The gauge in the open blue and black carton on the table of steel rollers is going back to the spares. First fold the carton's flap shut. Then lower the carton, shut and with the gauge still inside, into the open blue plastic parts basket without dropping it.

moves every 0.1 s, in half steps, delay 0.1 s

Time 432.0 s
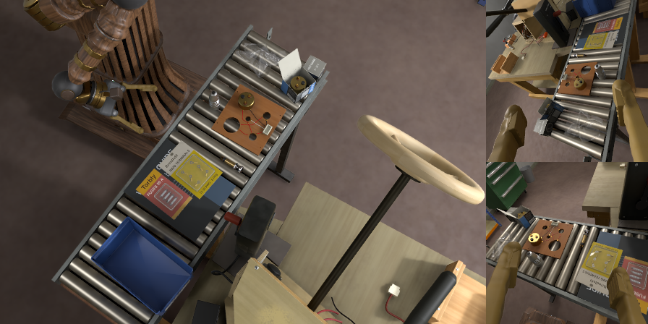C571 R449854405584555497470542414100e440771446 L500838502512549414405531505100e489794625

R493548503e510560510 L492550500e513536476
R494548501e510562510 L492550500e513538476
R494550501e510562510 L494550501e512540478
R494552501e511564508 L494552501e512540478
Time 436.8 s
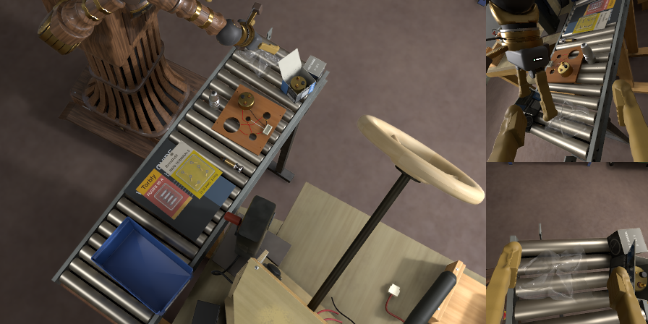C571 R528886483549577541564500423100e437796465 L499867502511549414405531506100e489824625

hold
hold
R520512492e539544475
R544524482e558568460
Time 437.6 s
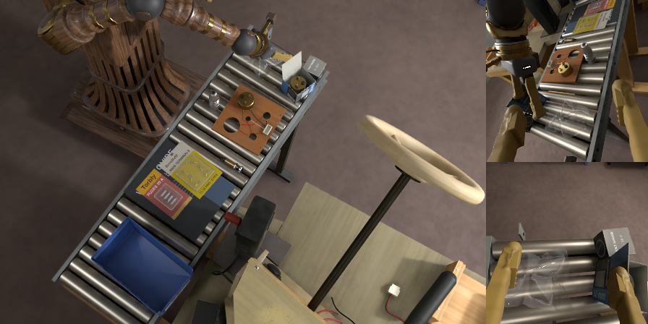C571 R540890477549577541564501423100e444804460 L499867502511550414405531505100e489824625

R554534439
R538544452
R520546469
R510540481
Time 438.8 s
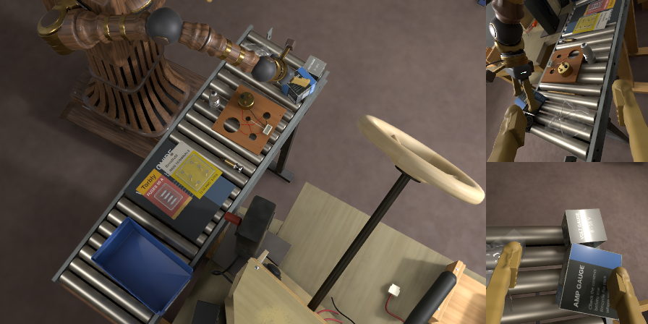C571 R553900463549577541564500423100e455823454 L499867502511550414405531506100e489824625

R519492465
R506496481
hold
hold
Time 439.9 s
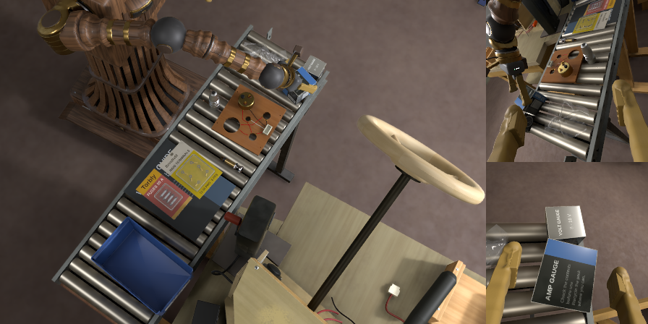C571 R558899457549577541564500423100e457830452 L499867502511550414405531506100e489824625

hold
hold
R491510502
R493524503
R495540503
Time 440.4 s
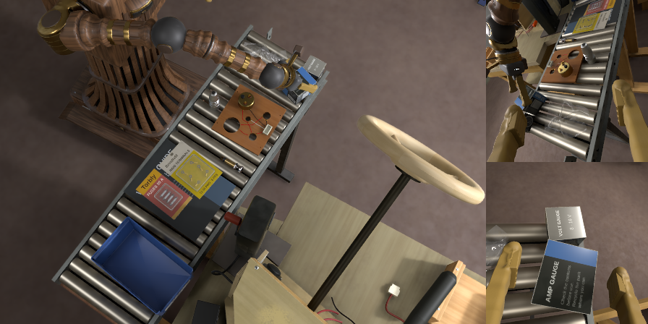C571 R558900457549577541564500423100e457831452 L499867502511549414405531506100e489824625

R495546503
R493544505500498500500
R491536504
R489522504
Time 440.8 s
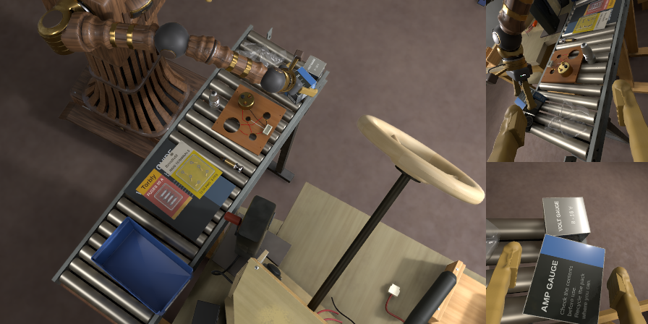C571 R559907458549577541564500423100e459838452 L499867502511550414405531506100e489824625

hold
hold
R483496503500502498473
hold
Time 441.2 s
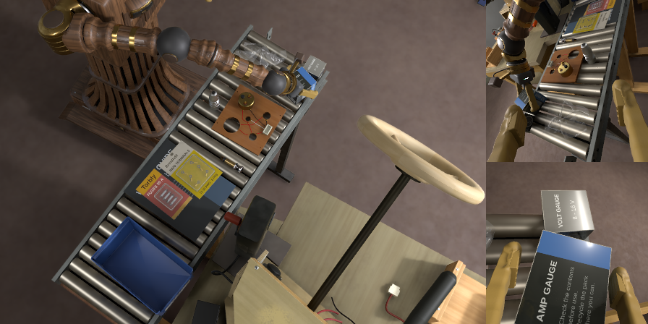C571 R560910458548577542565500424100e460842451 L499867502511549414405531506100e489824625

hold
hold
hold
hold
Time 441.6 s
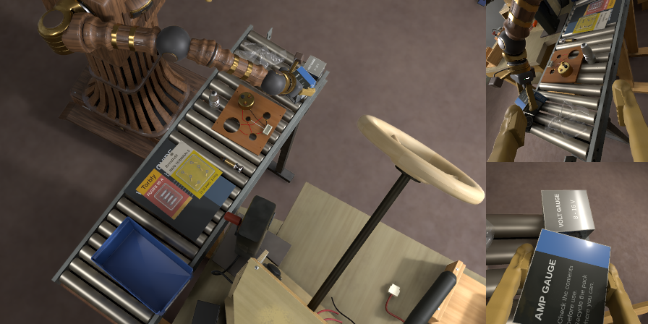C571 R560910458549577541564500423076e460841451 L499867502511549414405531506100e489824625

R484472497500504500496
R481446490500510500500
R475410479500518498500
R467388469500524498500e479428494
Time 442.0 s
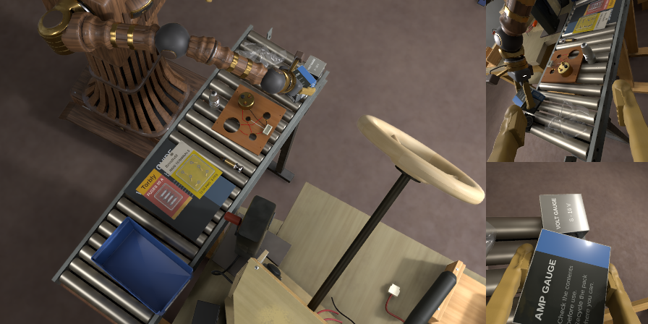C571 R559906457550577540562500421076e459838452 L499867502511550414405531506100e489824625

R458380453500528498500e470420488
R449386437500530500500
R436404421500530500500
R428424407500532500500
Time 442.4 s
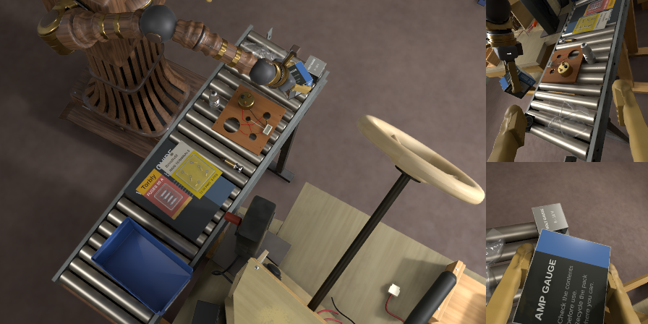C571 R553887449557576531548500412075e452817452 L499867502511550414405531506100e489824625

R420448397502530500500
R417468391502528500500
R414484386500528500500
R412490385500528500500e468488443
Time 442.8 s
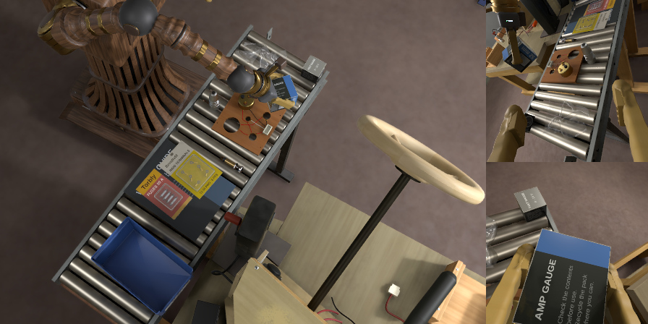C571 R541878431561576521532500405075e441803448 L499867502511549414405531506100e489824625

R412494385500526500500
R412494385500526502500
R411494387500526502500
R411494387500526502500
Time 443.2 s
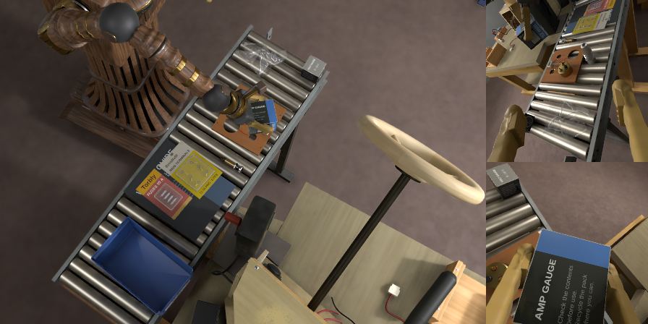C571 R527878411564576512518501402075e431797439 L499867502511550414405531506100e489824625

R411492387500526500500
R411494387500526500500
R411494387498528500500e480514454
R411494389498528500500e484516454
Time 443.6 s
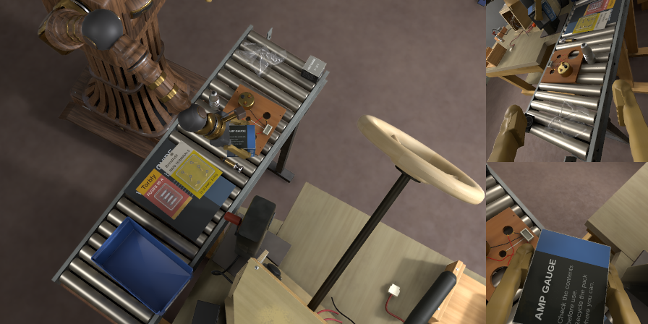C571 R513877392565576502503501400075e422794432 L499867502511550414405531506100e489824625

R411492387500526500500e486520455
R411494387500526500500e494524458
R411492387500526500500e498526459
R411494387498528502500e501528462
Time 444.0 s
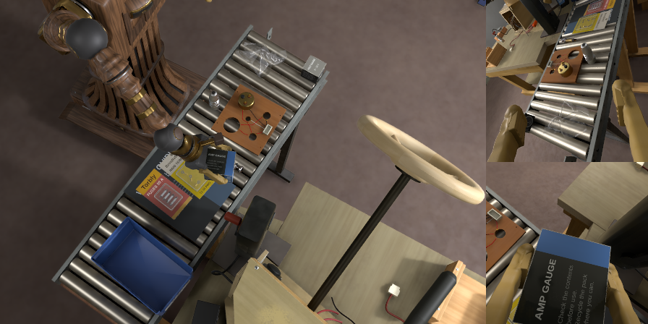C571 R498876373564576492487501401075e414793425 L499867502511550414405531506100e489824625

R411492387500528502500
R411494387500526502500
R411494387500526500500
R410494387498526500500
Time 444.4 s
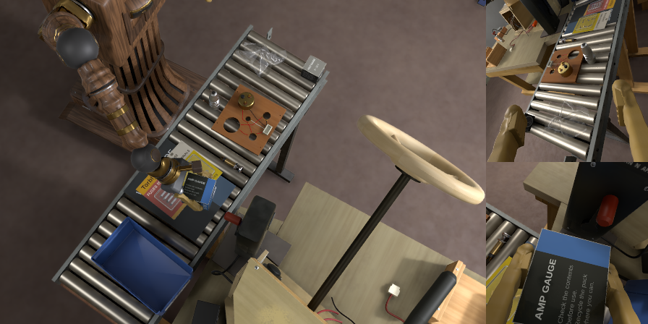C571 R484875353562577483472501404075e409794420 L499867502511549414405531506100e489824625

R411492389498528500500
R411492389498528500500
R411492389500528500500e510556449
R411492389500526500500
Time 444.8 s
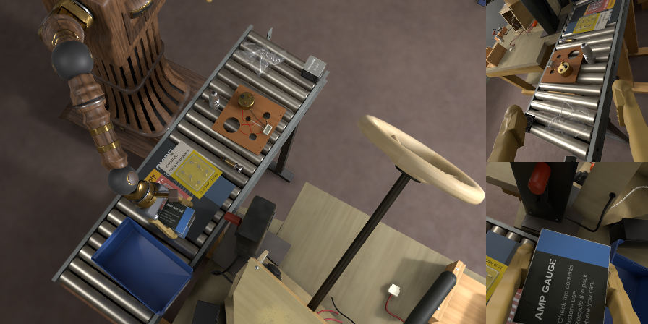C571 R470874334558577473457501410075e406798414 L499867502511549414405531506100e489824625

R409492389500526500500
R412492394498526500500
R423494410498522500500
R440494432498518500500
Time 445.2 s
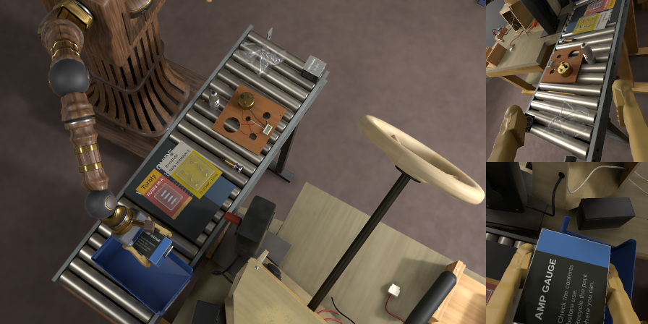C571 R456874314554577465444501417075e404805406 L499867502511549414405531506100e489824625

R461496460
hold
hold
hold
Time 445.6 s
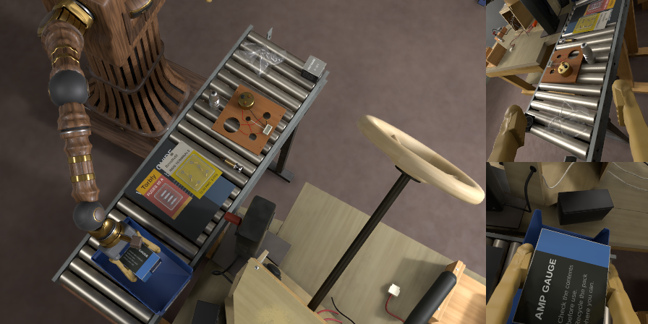C571 R450873307552577462440501420075e402811401 L499867502511550414405531506100e489824625

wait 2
R500516502
R502540498
R507570495
R507588495
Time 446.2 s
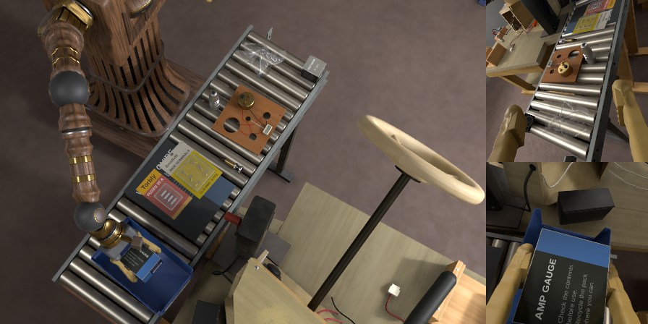C571 R450876307552577462440501420075e403812401 L499867502511549414405531506100e489824625

R507598497500502500500
R502600500e522582470
R500598502e520582471
R495594503e515582472
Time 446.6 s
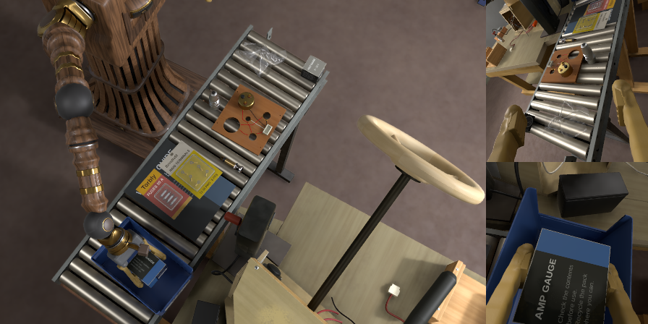C571 R452892305551577461439501421075e404820396 L499867502511550414405531506100e489824625

R493574505
R493554505
R493534505
R495522505
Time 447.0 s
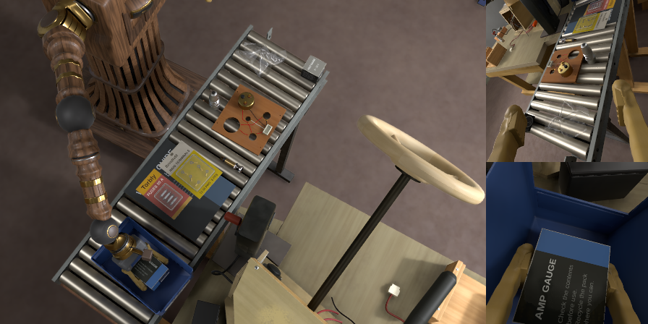C571 R452907305551577461439501421075e403828393 L499867502511550414405531506100e489824625

R495512505
hold
R495500505500500500500
hold
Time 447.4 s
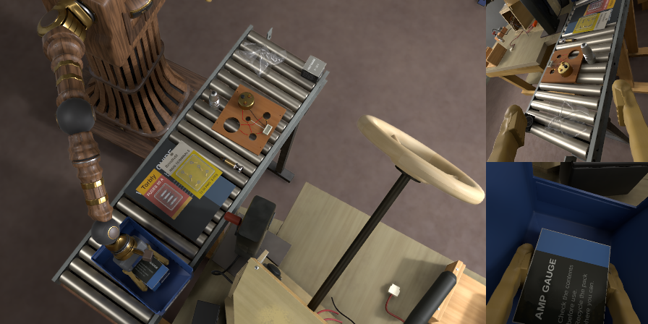C571 R452909305551576461439500421075e403830392 L499867502511549414405531506100e489824625

hold
R495496503
hold
hold
hold
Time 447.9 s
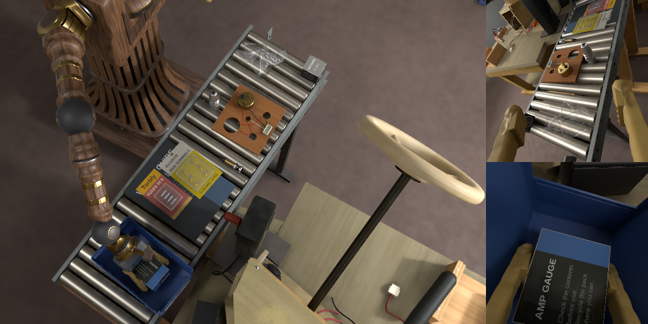C571 R453909305551576461439500421075e403830392 L499867502511550414405531506100e489824625

hold
R495498505498500500512
hold
hold
hold
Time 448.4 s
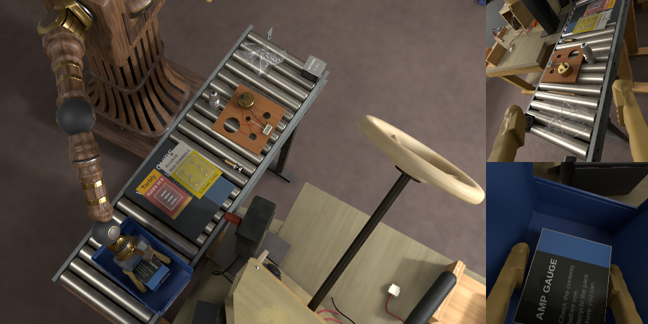C571 R453910305551576461439500421087e403830392 L499867502511550414405531506100e489824625

R493488505
R491468506502500500500
R488442508
R488414510
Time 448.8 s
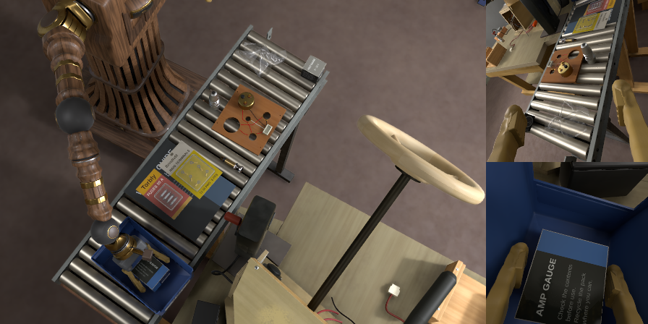C571 R452907305551576461439500421087e403829393 L499867502511550414405531506100e489824625

R485394513
R476382518
R467378526
R455376534
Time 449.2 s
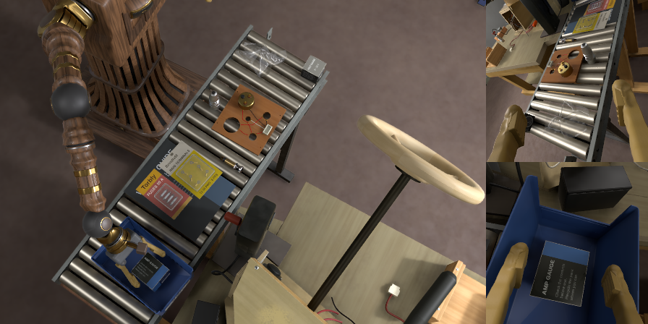C571 R450890307551577461439500421087e402819397 L499867502511550414405531506100e489824625

R448380539e490436541
R450398537
R459422531
R476456520
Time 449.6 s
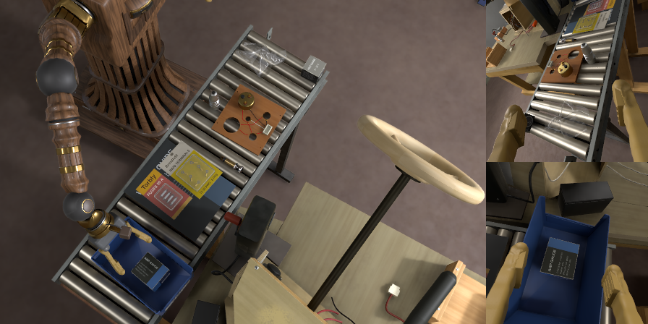C571 R442871313551576461439500421087e397804405 L499867502511549414405531506100e489824625

R488480510
hold
hold
hold
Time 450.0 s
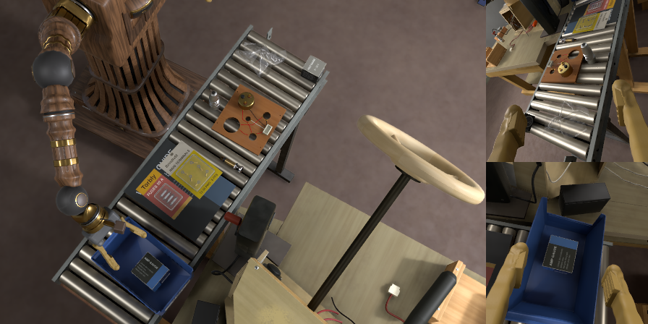C571 R441868314551577461439500421087e395800408 L499867502511550414405531506100e489824625

hold
hold
R497498504
hold
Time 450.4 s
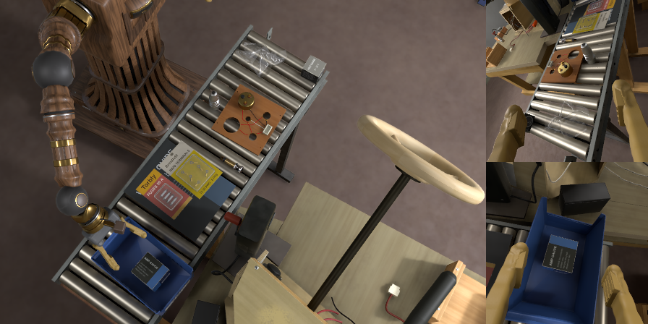C571 R441868314551577461439500421087e396800408 L499867502511550414405531506100e489824625

hold
R497498504
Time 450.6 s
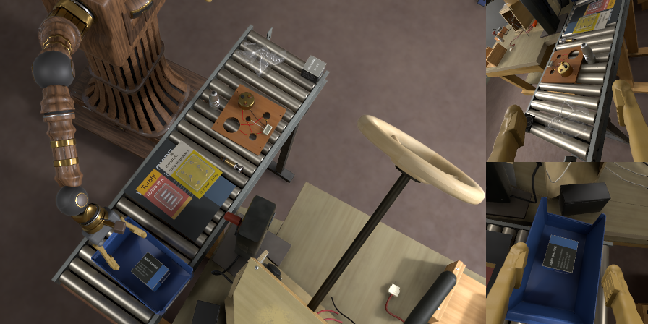C571 R441868314551577461439500421087e396800408 L499867502511549414405531506100e489824625

hold
hold
hold
hold
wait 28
done
